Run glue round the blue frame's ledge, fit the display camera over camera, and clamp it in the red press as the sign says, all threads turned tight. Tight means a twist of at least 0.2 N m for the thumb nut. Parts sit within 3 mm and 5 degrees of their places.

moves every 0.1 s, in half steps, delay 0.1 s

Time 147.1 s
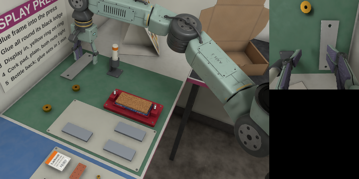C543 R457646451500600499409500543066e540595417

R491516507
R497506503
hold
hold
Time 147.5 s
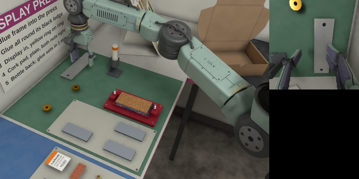C543 R454650453500600500410500543066e535598414

hold
B508500500
B518500500
R498504501 B523500500
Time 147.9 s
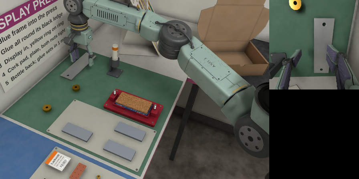C543 R454649453500600500410500543066e535598415

B516500500
hold
hold
hold
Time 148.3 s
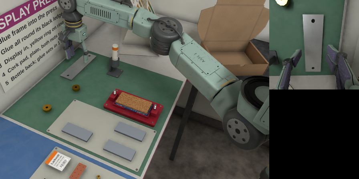C543 R448650458500600500410500543066e530598420

hold
hold
hold
R500512500
